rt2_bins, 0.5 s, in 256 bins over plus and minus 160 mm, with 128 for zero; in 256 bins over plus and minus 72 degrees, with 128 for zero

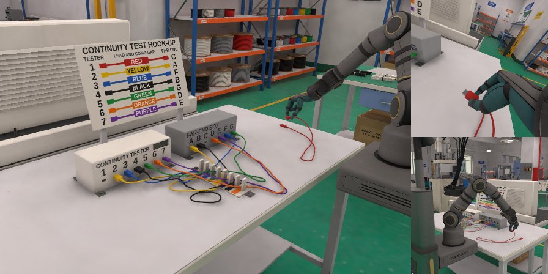R 513 -125 73, 10 41 -91, 97 -23 1, 5, tips 15 26 104, 13 50 105, 6 37 53. Base. Camera -157 1147 525, 61 -70 -37, -74 -67 3

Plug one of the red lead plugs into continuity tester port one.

0 120 127 128 128 128 138 255 126 121 130 127 135 131 128 128 128 128 128 128
